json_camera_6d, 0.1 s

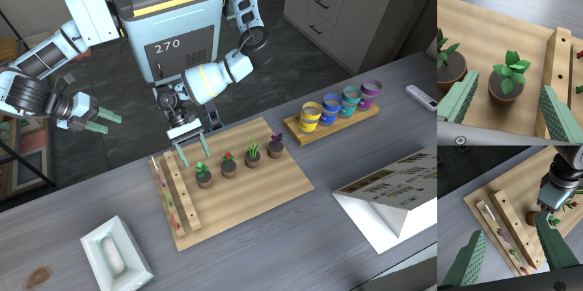R -316 -62 758, 59 26 77, 78 -43 -45, 56. L -72 42 862, 39 91 14, -88 42 -23, 68. Base. Camera 841, -7 -58 -81
{"right": {"position": [-0.316, -0.062, 0.758], "rotation": [-0.214, -0.862, 0.460, 0.780, -0.434, -0.451], "gripper": 0.056}, "left": {"position": [-0.072, 0.042, 0.862], "rotation": [0.267, 0.034, -0.963, -0.880, 0.415, -0.229], "gripper": 0.068}, "base": [0.000, 0.000, 0.000]}

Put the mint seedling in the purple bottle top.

{"right": {"position": [-0.316, -0.062, 0.758], "rotation": [-0.215, -0.862, 0.460, 0.779, -0.435, -0.451], "gripper": 0.056}, "left": {"position": [-0.061, 0.076, 0.881], "rotation": [0.266, 0.035, -0.963, -0.881, 0.414, -0.228], "gripper": 0.068}, "base": [0.000, 0.000, 0.000]}
